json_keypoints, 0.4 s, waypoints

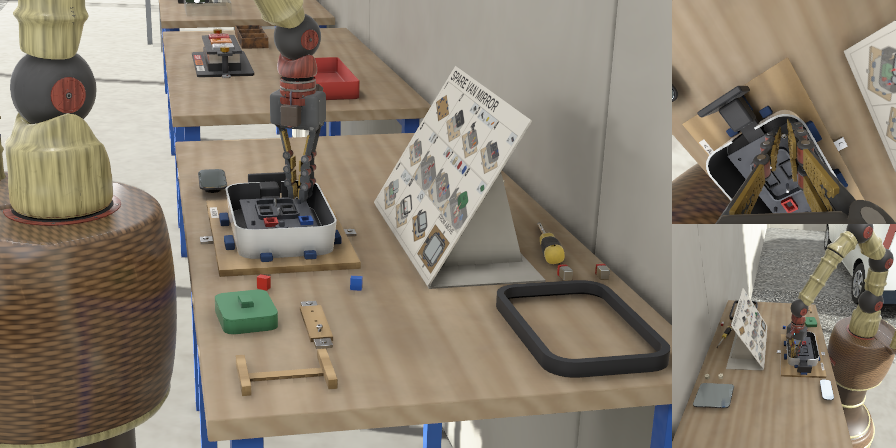R 480 24 59, 0 0 -100, 64 -77 0, 12. Base. Camera -467 -1617 658, 50 80 -33, 85 -53 1
{"arm": {"points": [479.6, 24.5, 179.5, 469.5, 36.7, 59.4, 490.1, 11.9, 59.5]}, "base": [0.0, 0.0, 0.000]}

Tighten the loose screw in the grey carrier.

{"arm": {"points": [475.6, 27.3, 180.0, 459.4, 28.8, 60.0, 491.7, 24.8, 60.0]}, "base": [0.2, 0.1, 0.000]}
